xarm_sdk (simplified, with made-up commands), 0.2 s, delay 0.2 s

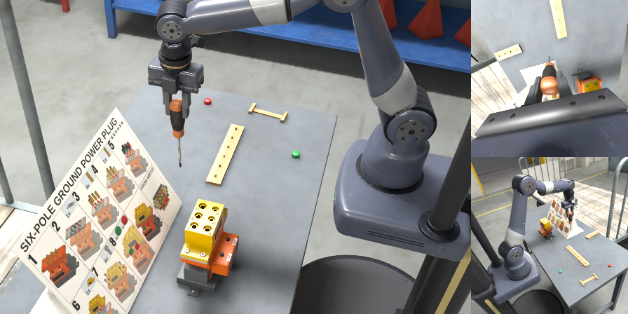R 558 128 1079, -1 0 -100, -100 -1 1, 29. Base. Camera 187 1100 1893, 17 -72 -68, -96 -27 4
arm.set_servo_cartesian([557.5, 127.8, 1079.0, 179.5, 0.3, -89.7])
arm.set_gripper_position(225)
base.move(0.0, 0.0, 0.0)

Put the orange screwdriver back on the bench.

arm.set_servo_cartesian([574.7, 86.2, 1012.8, 179.8, 0.0, -85.9])
arm.set_gripper_position(154)
base.move(-0.1, -0.1, 0.0)
